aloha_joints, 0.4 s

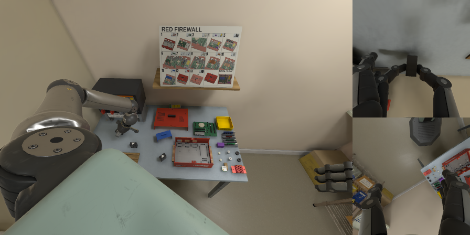R joints 152 53 -126 131 -81 37 70, 384 -270 1329, 0 0 -100, 0 100 0, 126, tips 0 -75 145, 23 74 147, 0 74 147, -23 74 147. L joints 60 70 -107 84 -67 -36 131, 317 653 906, -18 57 -80, -94 -33 -2, 15, tips 0 17 145, 23 -78 145, 0 -15 146, -23 -78 145. Torso joints 933. Base. Camera 118 45 1656, 53 36 -76, 56 -83 0
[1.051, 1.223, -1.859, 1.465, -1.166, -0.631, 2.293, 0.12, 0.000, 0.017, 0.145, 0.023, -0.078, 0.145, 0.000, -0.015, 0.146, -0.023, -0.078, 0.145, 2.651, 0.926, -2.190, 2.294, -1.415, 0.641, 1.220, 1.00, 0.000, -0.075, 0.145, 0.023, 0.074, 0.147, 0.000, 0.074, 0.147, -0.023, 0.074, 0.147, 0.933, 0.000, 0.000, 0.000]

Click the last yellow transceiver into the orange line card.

[1.008, 1.035, -1.890, 1.331, -1.354, -0.761, 2.465, 0.00, 0.000, 0.004, 0.139, 0.023, -0.079, 0.145, 0.000, 0.008, 0.136, -0.023, -0.078, 0.145, 2.653, 0.927, -2.189, 2.297, -1.415, 0.642, 1.222, 1.00, 0.000, -0.075, 0.145, 0.023, 0.074, 0.147, 0.000, 0.074, 0.147, -0.023, 0.074, 0.147, 0.933, 0.000, 0.000, 0.000]
